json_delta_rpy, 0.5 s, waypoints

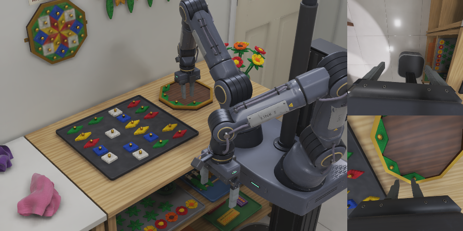R -44 -599 73, 1 7 -100, -100 8 0, 31. L 422 141 280, 0 0 -100, 0 -100 0, 110. Base. Camera 1110 868 1189, -49 -67 -55, -81 59 0

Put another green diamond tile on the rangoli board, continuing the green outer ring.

{"right": {"position": {"x": 168.4, "y": -85.8, "z": -5.0}, "rotation": {"roll": 6.7, "pitch": -0.3, "yaw": 4.3}}, "left": {"position": {"x": 0.6, "y": -0.5, "z": -0.2}, "rotation": {"roll": -0.1, "pitch": 0.0, "yaw": 0.0}}}
